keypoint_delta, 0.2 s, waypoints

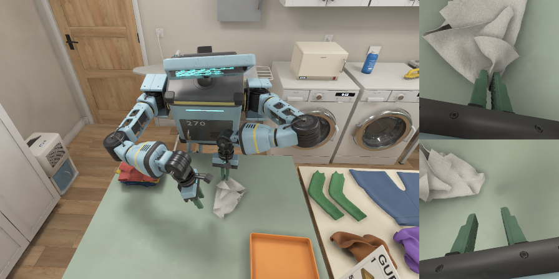R -45 749 564, 32 95 0, -5 2 -100, 37. L 61 823 751, -1 99 -11, -98 1 18, 8. Base. Camera 869, -1 62 78, 100 1 0

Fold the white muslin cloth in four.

R539524503486503503487504503 L500500500504500499496500501 B500500500
